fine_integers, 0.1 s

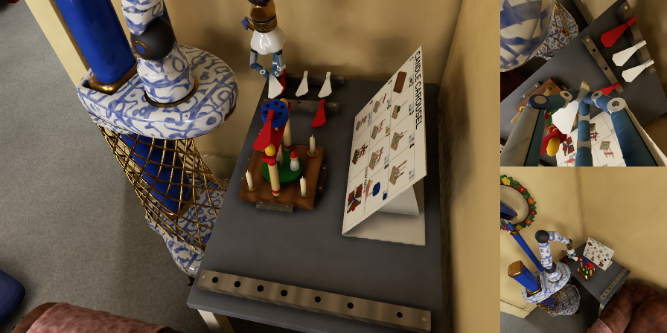R 315 152 992, -2 8 -100, 77 63 4, 5, tips 0 -19 146, 6 4 146, -5 4 145. Base. Camera 839 -630 1694, -43 49 -75, 84 52 -14
31532,15230,99157,-13177,-27927,-1077,504,0,-1851,14644,586,383,14590,-462,389,14529,0,0,0

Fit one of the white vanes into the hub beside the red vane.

33545,12723,103878,-10345,-29238,-988,906,0,56,13676,-1602,-957,12883,1598,-929,12858,-2,2,0
